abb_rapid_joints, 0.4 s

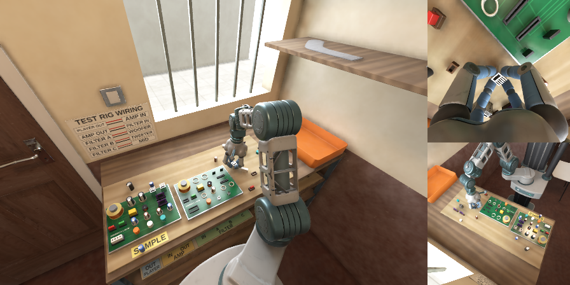R joints 62 -48 24 107 0 49 -16, 504 -246 47, 0 0 -100, 100 2 0, 24, tips 0 -21 158, 20 0 158, 0 22 158, -20 0 159. Torso joints 573. Base. Camera 15 124 713, 67 -35 -65, -46 -89 0
MoveAbsJ [62.5,-47.5,24.2,106.6,0.1,49.1,-16.4], vmax, fine, tool0;
g_MoveTo 23.8;
Set_thumb [0.0,-20.6,158.3];
Set_index [19.9,0.0,157.7];
Set_middle [0.0,22.2,158.0];
Set_ring [-19.7,0.0,158.5];
Set_torso [572.7];
Set_base [0.0,0.0,0.0];

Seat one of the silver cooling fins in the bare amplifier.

MoveAbsJ [64.5,-50.4,23.0,104.6,0.0,52.4,-15.6], vmax, fine, tool0;
g_MoveTo 6.3;
Set_thumb [0.0,-8.4,153.4];
Set_index [7.5,0.0,151.3];
Set_middle [0.0,6.2,151.5];
Set_ring [-2.9,0.0,150.9];
